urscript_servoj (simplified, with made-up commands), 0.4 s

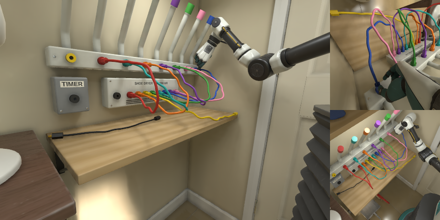R joints 64 41 77 37 -104 -112, 588 -571 1047, 54 -61 -58, 19 76 -62, 10, tips 19 31 123, 16 68 126, 7 45 63, -10 43 56, -22 42 51. Torso joints 255. Base. Camera 334 400 979, 43 -88 -20, -89 -45 3
servoj([1.1245, 0.7208, 1.3436, 0.6410, -1.8221, -1.9558])
rq_move(228)
set_thumb([0.019, 0.031, 0.123])
set_index([0.016, 0.068, 0.126])
set_middle([0.007, 0.045, 0.063])
set_ring([-0.010, 0.043, 0.056])
set_little([-0.022, 0.042, 0.051])
set_torso([0.255])
set_base([0.000, 0.000, 0.0000])

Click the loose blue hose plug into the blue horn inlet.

servoj([0.9303, 0.8543, 1.6329, 0.9720, -1.6790, -1.7143])
rq_move(219)
set_thumb([0.016, 0.028, 0.124])
set_index([0.015, 0.067, 0.125])
set_middle([0.007, 0.045, 0.070])
set_ring([-0.010, 0.041, 0.064])
set_little([-0.021, 0.040, 0.058])
set_base([0.000, 0.000, 0.0001])
